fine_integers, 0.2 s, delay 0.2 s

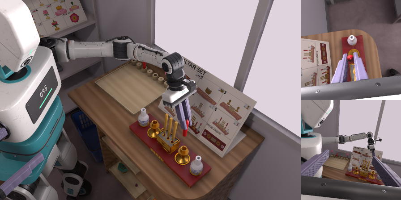R 221 -259 481, 37 92 -7, 93 -38 -4, 128. L 648 80 253, 29 -23 -93, -61 -80 1, 17. Camera 629 -614 1089, -12 68 -72, 98 18 0
22132,-25917,48051,-15609,-10045,-14134,12800,64788,7995,25330,28151,-9484,5278,1705

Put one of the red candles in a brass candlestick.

22119,-25915,48063,-15602,-10048,-14133,12800,65343,6473,19735,27702,-10334,5337,1486
